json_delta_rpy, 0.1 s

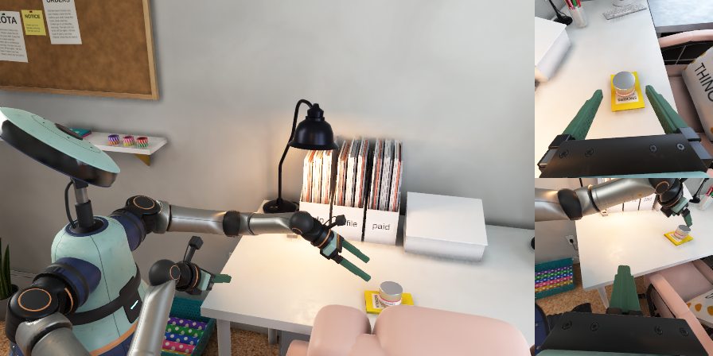R 369 79 167, 33 78 -53, 92 -38 1, 0. L 717 289 121, 82 8 -57, 9 -100 -1, 80. Camera 726 -875 892, -23 89 -40, 97 25 0

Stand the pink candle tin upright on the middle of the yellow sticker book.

{"left": {"position": {"x": -0.2, "y": 0.2, "z": 0.4}}}
